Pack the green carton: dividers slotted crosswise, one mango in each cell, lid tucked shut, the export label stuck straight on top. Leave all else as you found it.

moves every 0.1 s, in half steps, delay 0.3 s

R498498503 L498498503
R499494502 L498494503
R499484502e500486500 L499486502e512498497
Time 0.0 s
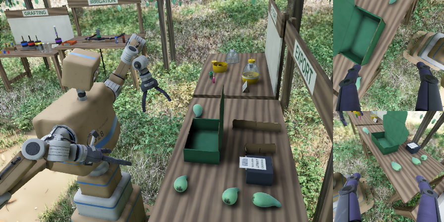C530 R436662453565557550567489427126t500426646i500574647e346649398 L471667564525596485406520472126t500575646i500426647e446600629

R498472503e497470500 L499474502e521490496
R498462503e496456502 L498464503e522480495
R498452503e500454500 L498452503e517472495
R498444503e511458496 L498444503e511466493
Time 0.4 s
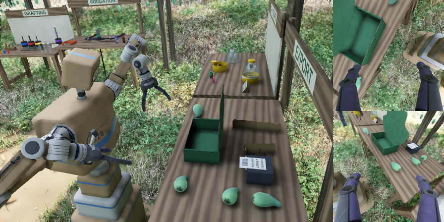C530 R436660453565557550567489427126t500426646i500574647e345646398 L471664564525596485406520472126t500575646i500426647e448599628

R498448503e510458497 L499450502e507464495
R499452502e504458498 L499454502e502460497
R499456502e503458500 L498458503e501460498
R499454504e503458500 L498456503e500458500
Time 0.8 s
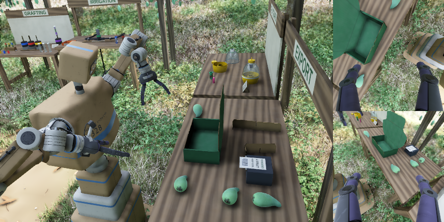C530 R436649453565557550567489427126t500426646i500574647e346637398 L471654564525596485406520472126t500575646i500426647e450593627

R499456504e500456500 L500456503e500458500
R498456503e501458498 L500456503e500458500
R499454502e503456500 L499454502e500456500
R499452502e503456500 L498452503e498456499
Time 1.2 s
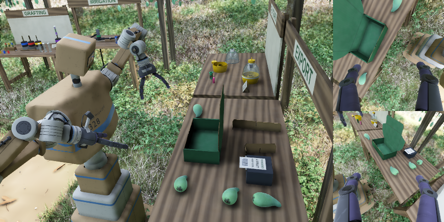C530 R436641454565557550567489427126t500426646i500574647e346628398 L471645564525596486406520472126t500575646i500426647e450584627

R498456503e503458500 L498458503e500460500
R498456503e503458500 L498458503e500460500
R498456503e503458500 L498458503e500460500
R499458502e501458498 L499458502e500460500
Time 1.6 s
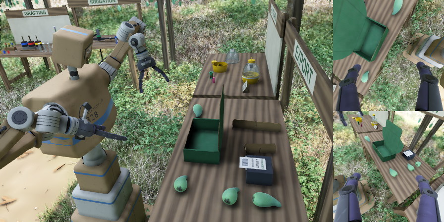C530 R436632453564558550567489427126t500426646i500574647e346619398 L471636564525596485406520472126t500575646i500426647e449575627

R499456502e501458498 L499458502e501458498
R498456503e500456500 L498456503e501458498
R498456503e499456502 L498458503e502458501
R498460503e496452502 L499460504e502460501
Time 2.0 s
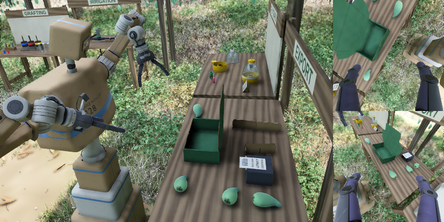C530 R436623453565557550567489427126t500426646i500574647e346610398 L471628564525596485406520472126t500575646i500426647e449566627

R498464503e489448504 L499464504e504462501
R498476503e488458506 L498474503e504472501
R498488503e493478502 Le503488500
hold
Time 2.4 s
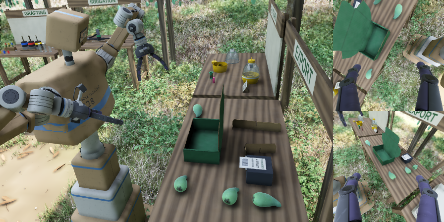C530 R436615453564558550567489427126t500426646i500574647e344600398 L471620564525596486406520472126t500575646i500426647e450558627

hold
R499496502
hold
hold
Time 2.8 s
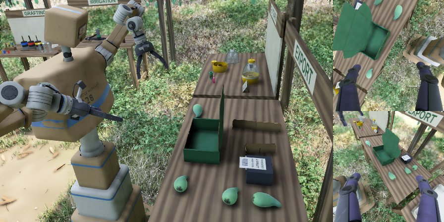C530 R436614453564558550567489427126t500426646i500574647e343597399 L471619564525596486406520472126t500575646i500426647e450556627

hold
R498498503503504502500
R500500503508506506500
R502502504514510511500
R503504502519514515500
R503506502522518520500
R503508502525522523500e512502497
